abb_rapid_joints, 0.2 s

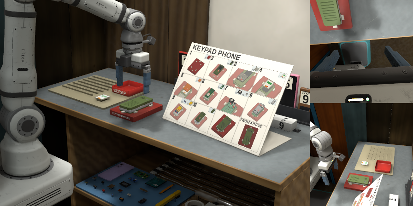R joints 19 0 117 0 63 -19, 422 -125 157, 0 0 -100, 0 -100 0, 110. Torso joints 345. Camera -701 -1145 665, 72 59 -35, 64 -77 1
MoveAbsJ [19.0,-0.3,117.4,0.0,62.9,-19.0], vmax, fine, tool0;
g_MoveTo 110.0;
Set_torso [344.6];

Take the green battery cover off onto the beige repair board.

g_MoveTo 70.0;
